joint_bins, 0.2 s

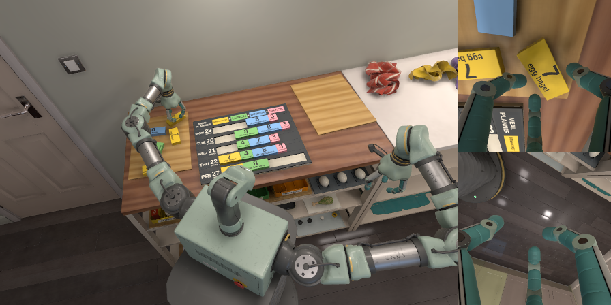R joints 116 62 -91 105 -124 136 -130, 428 -355 166, 0 0 -100, 56 -83 0, 48, tips 0 -54 147, 18 11 147, -19 10 147. L joints 103 65 -99 58 -126 117 24, 492 601 53, 0 0 -100, 34 94 0, 49, tips 0 55 146, 18 -10 146, -18 -10 147. Torso joints 263. Base. Camera -220 -212 1041, 50 36 -79, 48 -87 -10

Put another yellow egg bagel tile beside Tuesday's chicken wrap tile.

128 128 128 128 128 128 128 87 128 128 128 128 128 128 128 128 128 123 129 130 129 130 123 131 86 128 128 128 128 128 128 128 128 128 128 128 128 128
